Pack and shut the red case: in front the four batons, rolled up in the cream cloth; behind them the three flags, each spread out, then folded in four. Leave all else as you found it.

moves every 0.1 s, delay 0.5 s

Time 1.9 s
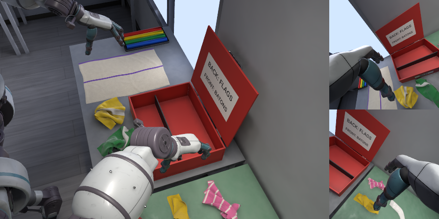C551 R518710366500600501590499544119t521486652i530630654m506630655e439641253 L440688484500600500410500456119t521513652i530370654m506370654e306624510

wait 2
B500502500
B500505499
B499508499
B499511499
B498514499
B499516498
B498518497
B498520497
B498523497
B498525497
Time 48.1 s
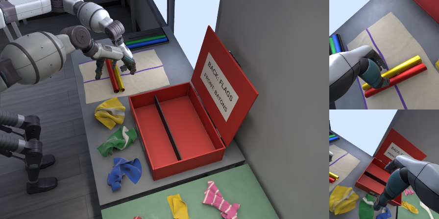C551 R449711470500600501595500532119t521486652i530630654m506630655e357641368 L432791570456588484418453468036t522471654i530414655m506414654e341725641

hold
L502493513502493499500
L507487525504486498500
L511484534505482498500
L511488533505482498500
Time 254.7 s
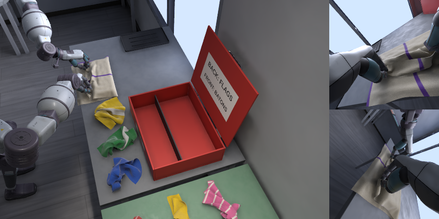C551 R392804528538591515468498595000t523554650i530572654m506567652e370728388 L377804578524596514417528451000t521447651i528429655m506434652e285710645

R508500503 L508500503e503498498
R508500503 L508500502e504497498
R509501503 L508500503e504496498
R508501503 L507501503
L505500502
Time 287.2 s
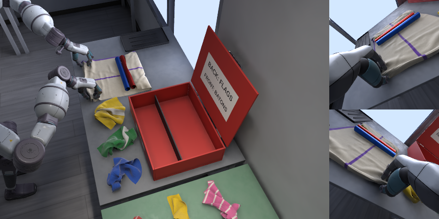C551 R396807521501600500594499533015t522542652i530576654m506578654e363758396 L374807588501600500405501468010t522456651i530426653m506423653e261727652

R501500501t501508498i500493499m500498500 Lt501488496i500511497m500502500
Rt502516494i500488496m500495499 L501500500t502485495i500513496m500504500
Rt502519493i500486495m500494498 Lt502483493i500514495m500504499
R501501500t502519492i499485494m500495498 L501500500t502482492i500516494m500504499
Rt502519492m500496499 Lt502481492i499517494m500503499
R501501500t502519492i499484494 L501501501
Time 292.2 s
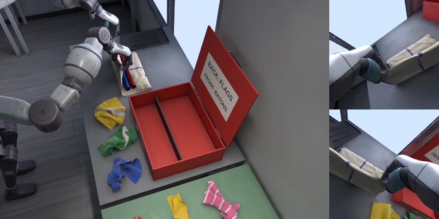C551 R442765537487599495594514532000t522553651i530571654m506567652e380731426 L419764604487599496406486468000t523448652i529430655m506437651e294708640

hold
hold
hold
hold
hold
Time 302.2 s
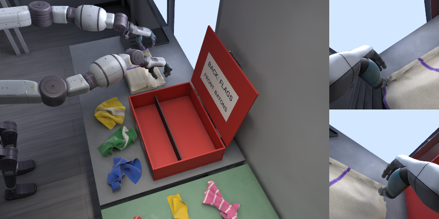C551 R495798555516599505593483532038t521529653i530587655m506588655e376739467 L472798622516599505407517468036t521470653i530414654m506413654e326730606

R475483498498498504500t500489500i500510500m500510500 L480484483499502504500t500511500i500489500m500489500e486487521
R473491497499498504500t500489500i500511500m500510500 L478490481499502504500t500511500i500489500m500490500e486490521
R473494496499498505500t500489500i500511500m500511500 L478493481498502505500t500511500i500489500m500490500e485490519
R472496496498498505500t501491500i500508500 L478496480498502505500t501509500i500492500m500492500
R471497496498498505500m500505500 L477497481498502505500
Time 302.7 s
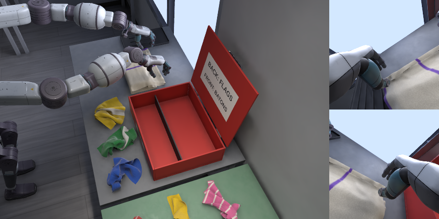C551 R491792555514599504593486534050t521523653i530593655m506593655e377737462 L469792619514599504406514470049t521477653i530407654m506407654e323727611

R471498496498498505500 L476498481498502505500
R471500496499497505500 L476500482498502505500t500501500
R471502496499497505500e500502482 L477502481498502504500
R473504495498498504500 L478504484498502504500
R483503497499499503500 L485503489
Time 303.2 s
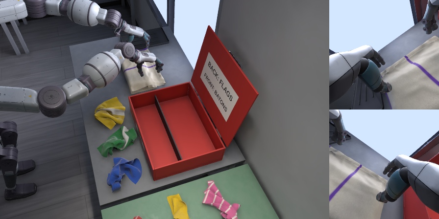C551 R476789553507600502593493537079t521508653i530607655m506607655e379739450 L457789609507600503404507473078t521491653i530393654m506392654e316723620

hold
L500501500500500501500
L501500500
R500500500
Lt500501500i500497500m500499500
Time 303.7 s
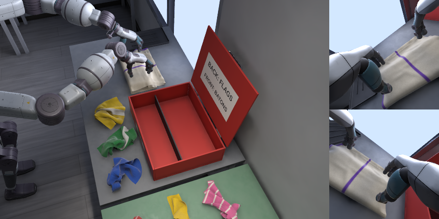C551 R463790551501600500591499541080t522508653i530607655m506608655e379741442 L446790601501600500403501476080t521493653i530392654m506392654e310723626

Lt500514500i500483496m500490498
Lt497531494i500465487m500475493
Lt498540485i500457480m500464487
Lt503536479i500470484m500460480
Lt499521484i500482488
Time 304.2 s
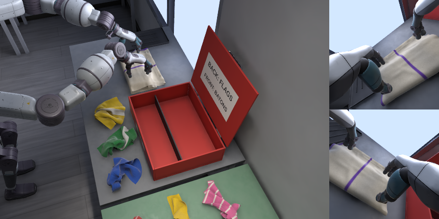C551 R463790551500600500591500541080t522508653i530607655m506608655e379741442 L446790601500600500403500476081t521493653i530392654m506392654e310722626

Lt501509491
Lt500503496m500496497
hold
Ri500501500 Lt500501498m500499499
Rt500496500i500507498m500502499
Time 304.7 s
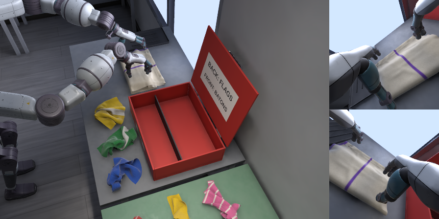C551 R463790551500600500591500541080t522508653i530607655m506608655e379741442 L446790601500600500403500476119t521541634i530344634m506344635e310722626

Rt499481499i500523494m500514497
Rt499465491i500539485m500531491
Rt501461483i500538482m500540483
Rt503467478i500523486m500535481
Rt497482485i500514489m500520487
Rt499494493m500510493
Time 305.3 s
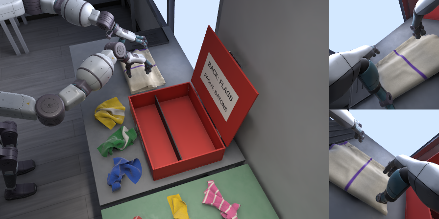C551 R463790551500600500591500541094t521501654i530617653m506612654e379741442 L446790601500600500403500476119t521545630i530340631m506340631e310722626

Rt499498497i500505496
hold
B507500500
B521500500
B538500501
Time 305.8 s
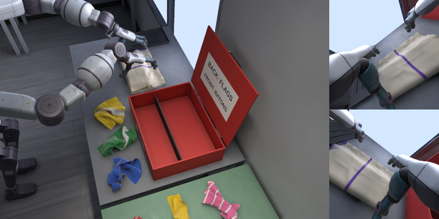C551 R463790551500600500591500541119t521456632i530658632m506658633e379741442 L446790601500600500403500476119t521545630i530340631m506340631e310722626

B549500501
B552500501
B544500500
B529500500
hold
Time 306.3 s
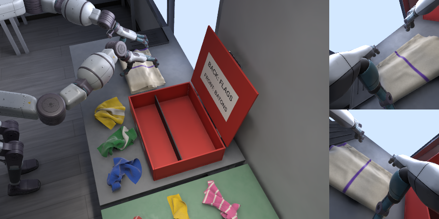C551 R468788553501600501591499541119t521455630i530660630m505660632e385741444 L451788603501600501403501476119t521545630i530340631m506340631e317722628

hold
hold
hold
hold
hold
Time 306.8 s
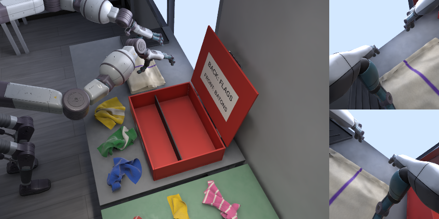C551 R488791560499600500591501541119t521455630i530660630m505660632e403741450 L471791610499600500403499476119t521545630i530340631m506340631e334722634

hold
hold
hold
hold
hold
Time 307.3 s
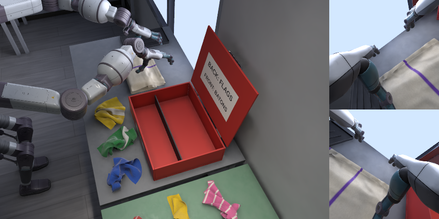C551 R487791560500600500591500541119t521455630i530660630m505660632e402741450 L469790609500600500403500475119t521545630i530340631m506340631e333723634

Lt500498502i500502503m500501501
Lt502491510i500511512m500507507
Lt503483516i500519517m500514514
Lt500476517i500525518m500526519
Lt501479512i500520512m500518514
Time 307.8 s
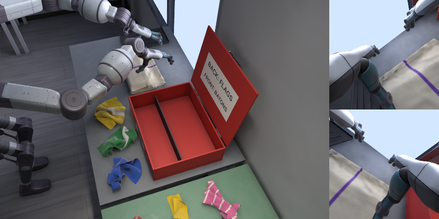C551 R486790560500600500591500541119t521455630i530660630m505660632e402741450 L469790609500600500403500475119t521545630i530340631m506340631e333722634

Lm500512508
Lt499493503m500507504
hold
hold
Rt500502502i500498504m500500501
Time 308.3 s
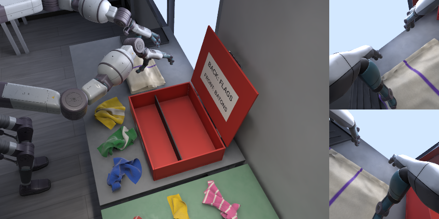C551 R486790560500600500591500541119t521455630i530660630m505660632e402741450 L469790609500600500403500475119t522521649i530365652m506362651e333722634

Rt502509509i500490511m500494506
Rt502518516i500482517m500490512
Rt499525518i500473519m500479517
Rt501521512i500482511m500477516
Rt502513506i500487506
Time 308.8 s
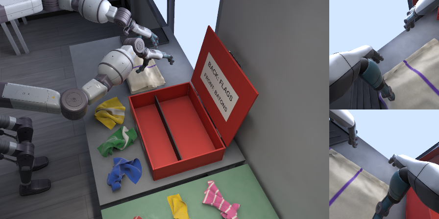C551 R486790560500600500591500541119t521456630i530660631m505660632e402741450 L469790609500600500403500475119t522514652i530370653m506369655e333722634

Rt500506503m500490505
hold
hold
Rt499503501i500499500 Lt500496501i500503501m500501500
R501501500t499506502i500496501m500496500 L500501502t500492502i500508502m500504500
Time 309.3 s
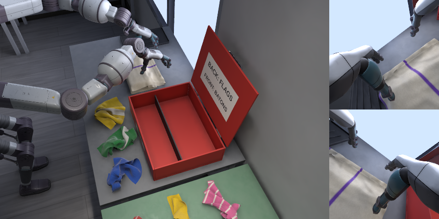C551 R486790560500600500591500541119t523484651i530630653m506634653e402741450 L469790609500600500403500475119t522514652i530370653m506369655e333722634

R503503499500501500500t500509501i500494501m500493500 L500503504500499500500t500489501i500511501m500507500
R504505499t500510501i500494500m500490500 L501505505t499489500i500511500m500510500
R504505499500501500500t500510500i500495499m500490500 L501505504500499500500t499489500i500510500m500511500
R503504499500501500500t500510500i500496498m500489500 L501504504500499500500t500490500i500510500m500511500
R503504498t500509500i500495499m500489500 L500504504t500490500i500510500m500511500
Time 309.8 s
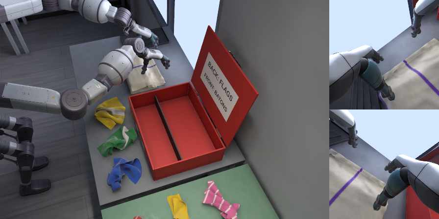C551 R486790560500600500591500541118t521489653i530625655m506629655e402741450 L469790609500600500403500476117t522510653i530373654m506371655e333723634

R503504499500501500500t500510500i500493500m500489500 L500504505500499500500t500489500i500510500m500510500
R504504499500501500500t500509500i500491500m500489500 L500504505500499500500t500490500i500510500m500510500
R504504499500501500500t500509500i500490500m500490500 L501504505500499500500t500491500i500511500m500511500
R504504499500501500500t500508500i500490500m500489500 L501505504500499500500t500491500i500511500m500511500
R503504499500501500500t500508500i500490500m500489500 L501504504500499500500t500492500i500505500m500511500
